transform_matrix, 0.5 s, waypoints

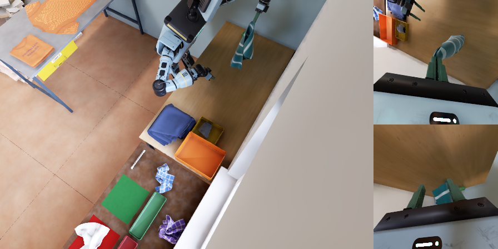R 377 -187 196, 21 56 -80, -93 36 0, 55. L 514 134 541, -8 -42 -90, -7 91 -41, 2. Base. Camera 821 -1176 1725, -23 32 -92, 85 53 -3
right matrix: -0.289 -0.933 0.215 0.377 -0.743 0.360 0.564 -0.187 -0.604 0.004 -0.797 0.196; gripper: 0.055
left matrix: -0.995 -0.072 -0.076 0.514 -0.033 0.907 -0.419 0.134 0.099 -0.414 -0.905 0.541; gripper: 0.002
base: 0.000 0.000 0.000

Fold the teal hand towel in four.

right matrix: -0.290 -0.933 0.214 0.378 -0.743 0.360 0.564 -0.187 -0.603 0.004 -0.797 0.196
left matrix: -0.915 -0.395 -0.082 0.517 -0.309 0.816 -0.489 0.134 0.260 -0.422 -0.868 0.545; gripper: 0.000
